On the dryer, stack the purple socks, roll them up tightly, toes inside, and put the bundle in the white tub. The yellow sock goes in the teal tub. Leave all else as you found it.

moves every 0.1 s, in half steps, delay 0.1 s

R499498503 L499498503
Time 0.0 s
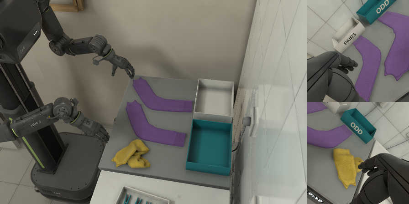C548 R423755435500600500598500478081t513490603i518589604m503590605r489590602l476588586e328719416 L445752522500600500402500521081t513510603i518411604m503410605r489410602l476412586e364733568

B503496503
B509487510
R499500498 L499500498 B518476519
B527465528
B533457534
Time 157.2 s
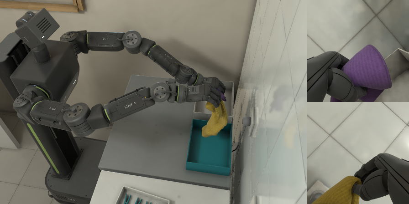C548 R544698424571570495570429495000t513537603i517549606m504547604r490542603l477544592e424701416 L562768494549587492414549514012t514470603i518446605m503446604r489450603l476449592e460722543

R509574496499500509500 L494550502500500500500
R498584501501502513500 L484540504501500508500
R491590505501502514500 L472530506503500518500
R487592510501500514500 L465522509505500528500
R485592510501500514500e500530489 L461518509507500534500
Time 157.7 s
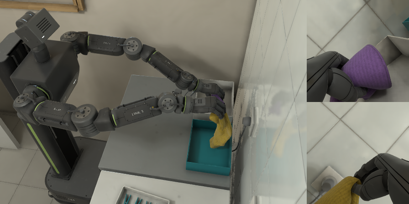C548 R546714424565575495575434494000t513537603i517549606m504547604r490542603l477544592e425708416 L560777495544590493411544514012t515471603i518446605m503446604r489450603l476449592e460725543

R485592510502500516500 L462518508506500536500
R487594510500500517500 L464518507506500536500i499508498
R487588511500500517500 L474514506504502526500m500502500
R485582512500500517500 Lt500490497
R484578513502500516500 L492500501
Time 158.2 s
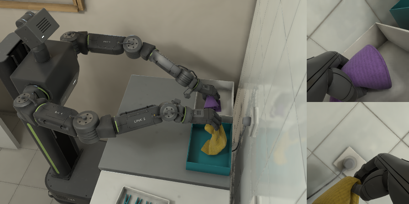C548 R544734426556582496582443494000t513537603i517549606m504547604r490542603l477544592e425714414 L554781496522597496404523516012t514471603i517446605m503447604r489450603l476449592e460725543

R484576513502500516500 L496498500501500502500m500502499
R485576512501500514500 Lt499493498i500506499m500501500r500499500l500499500
R486576514501500514500 L498496501t499502500i501500500m500498500r500495500l500495500
R487572511502500516500 Lt498507501i501496500m500495501r500492500l500493500
R489568511500500517500e513518523 Li500497500m500497501r500494500l501494500
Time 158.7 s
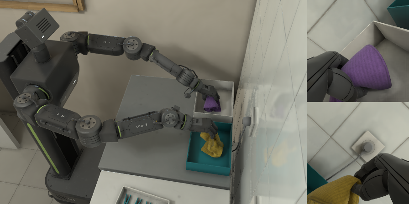C548 R541750428547588497588453493000t513537603i517549606m504547604r490542603l477544592e426720415 L554781496521598497404521516016t514473604i518445605m503446605r489447603l476446592e460726541

R490560508501500519500 L496498501t499509501i500494500m500494501r500493500l501492500
R494554507501500519500 L496496501i500497500m500498500r500497500l500496500
R493550505501500519500 L498496501t499510500i500492500m500494500r500494500l500493500
R493550505500500517500m500497499 Lt500502500i500499500m500499500r500499500l500499500
R494550502502500516500 Lt500504500i500495500m500494500r500494500l500494500
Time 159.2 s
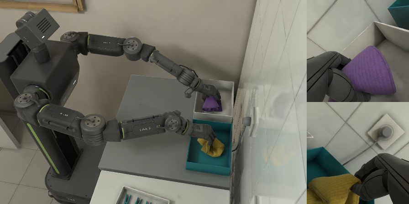C548 R540762429536593497593464493000t513537603i517549606m504547604r490542603l477544592e428723419 L554781496521598497404521516032t512484605i518438605m503440606r489439603l477438592e460726541

R494548502501500514500 L496498501t501500500i500499500m500497500r500497500l500497500
R494544502501500513500 Lt500505500i500493500m500492500r500492500l500494500
R493536503l500499500 L496498501t500501500i500499500m500498500r500498500l500498500
R493530503500500504500 L496496501t500506500i500494500m500494500r500494499l500494500
R493524503 L498496501t500506500i500495500m500495500r500495499l500495500
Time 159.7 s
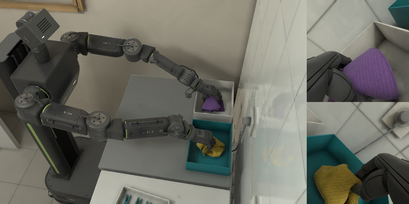C548 R540772429527596498596473493000t513537603i517549606m504546605r490542603l477544592e431728427 L555781496521598497404521516044t512489605i518432605m503432606r489432603l477431592e459727540

R494516500
R494508500 Ll500498499
hold
hold
hold
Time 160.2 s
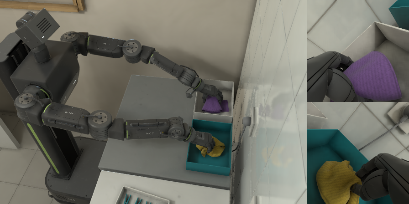C548 R540776429526597498596474493000t513537603i517549606m504546605r490542603l477543592e431730430 L555781496521598497404521516055t512494605i518427605m503428606r489427602l477427592e459727538

hold
hold
L490496502
L488496502
hold
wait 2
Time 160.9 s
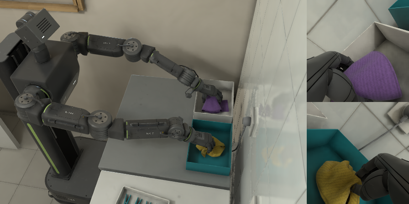C548 R540776429526597498596474493000t513537603i517549606m504546605r490542603l477543592e431730430 L555781496521598497404521516055t512495605i518427605m503428606r489427602l477428593e459726540

L494498502
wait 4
Rt501509496l500501500 L496496501499500498500t500502500i500497500m500497500r500497500l500495498
Rt500503499i500494498m500500499r500503500l500503500 L496494501499500496500t500503500m500496500r500496500l500494498
Rt499495501i500499499m500503500r500507500l500508500 L498492501t500504500i500495500m500495500r500495500
Rt499492502i500501500m500504501l500506500 L498490501498500494500i500497500l499494498
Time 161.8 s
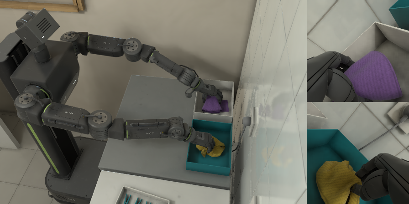C548 R540776429526597498596474493000t513536603i518549606m504546605r490543603l477544592e431730430 L555781496521598497404522516058t512496605i518425605m503425606r489425602l478426592e460726540

Rt499488501i500506500m500508501r500507499l500507500 L498490501500500494500t500505500i500496500m500496500r500496500l499494498
Rt500493501i500503500m500503501r500504500 L498490501500500494500i500497500m500497500
Rt500492500i500506500m500506500r500508500l500507500 L498490501500500494500t500505500i500495500m500495500r500495500l500496498
Rt500498500i500502500m500501500r500504500l500504500 L497488499500500494500l500497499
R493494503t500494500i500506500m500506500r500507500l500507500 L497478499500500494500t501503500i500497500m501496500r500496500l500497498
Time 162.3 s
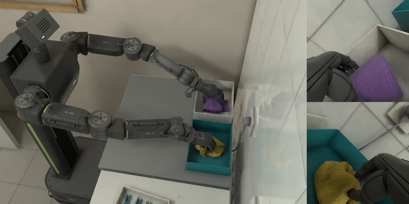C548 R540776429526597498596474493017t512524604i518554605m504554605r490554602l477555592e431730430 L556779496525597496405526516073t512503605i518418605m503419606r489418602l477419589e460725541

R493486503t500498500i500502500m500502500r500502500l500503500 L496468500498500494500t501503500i500497500m501497500r500497500l500496498
R492470501t500494500i500506500m500507500r500506500l500507500 L496456501497500493500
R492454501t500498500i500502500m500502500r500502500l500502500 L494448502499500492500t500502500m500498500r501498500
R490440502t500493500i500506500m500506500r500506500l500506500 L489440504
R486434503t500498500i500501500m500501500r500502500l500501500 L478438504e500452528
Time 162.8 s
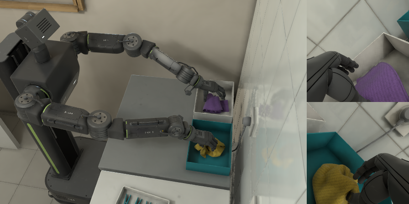C548 R540772429526597498596474493028t512519604i518560605m504560605r490560602l477562592e431728428 L556773495530595495406530516080t513507604i518414605m504415606r489414602l477415587e460721544

R476428505t500494500i500506500m500506500r500506500l500506500 L466432507500500500500
R462430506t500498500i500502500m500502500r500502500l500502500 L456430509499500503500
R445434507t500494500i500506500m500506500r500505500l500506500e466448425 L444432515500500504500
R430442502t500498500i500501500m500501500r500501500l500501500 L431440522500500506500
R414456495t501495500i500505500m500504500r500505500l500504500 L417454528500500506500
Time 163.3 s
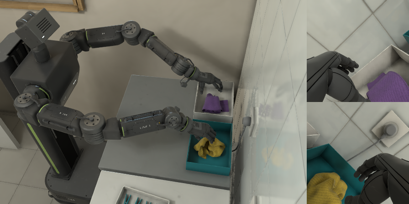C548 R535758430526597498596474493038t512514604i518565605m504565605r489565602l477567592e427719417 L550759497530595495406531515081t513507604i518414605m504414606r490414602l477415587e460709553

R402470487t501498500i500502500m500501500r500502500l500501500 L404468535500500506500e478452582
R394480481t500496500i500504500m500504500r500504500l500504500 L397476538500500506500e474454581
R391484478t500498500i500502500m500502500r500502500l500502500 L394480541503500507500
R388486477t500496500i500503500m500504500r500504500l501503500 L393480540503500507500
R393486479 L399482539501500508500
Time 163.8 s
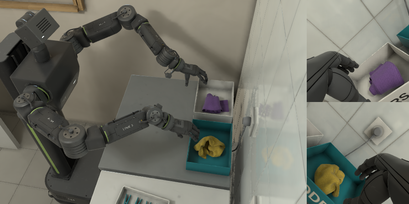C548 R514751427527596498596473493048t513509604i518570605m503570605r489570602l476572592e410712395 L530751504527596496405527515081t513507604i518414605m504414606r490414602l477415587e454697574

R423490485t500498500i500502500r500502500 L427486528
R457496493l500501500
hold
hold
L498500501
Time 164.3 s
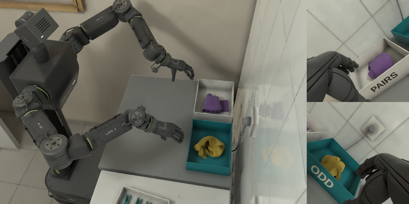C548 R502750425526597498596474493053t513506604i518572605m503572605r489573602l477574592e403712389 L519750509524597496404524515081t513507604i518414605m504414606r490414602l477415587e451696581

hold
hold
hold
hold
hold
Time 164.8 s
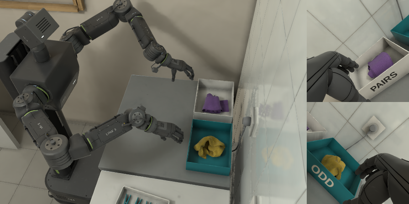C548 R502750425526597498596474493053t513506604i518572605m503572605r489573602l477575592e403712389 L518750509524597496404524515081t513507604i518414605m504414606r490414602l477415587e451696581

hold
hold
hold
hold
hold
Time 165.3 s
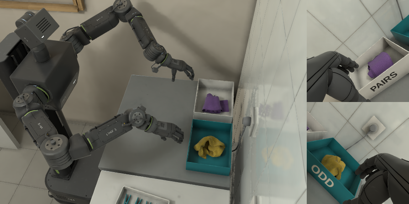C548 R502750425526597498596474493053t513506604i518572605m503572605r489573602l477575592e403712389 L519750509524597496404524516081t513507604i518414605m504414606r490414602l477415587e451696581

hold
hold
hold
hold
hold
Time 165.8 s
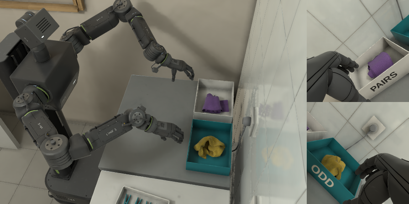C548 R502750425526597498596474493053t513506604i518572605m503572605r489573602l477575592e403712389 L519750509524597496404524516081t513507604i518414605m504414606r490414602l477415587e451696581

done
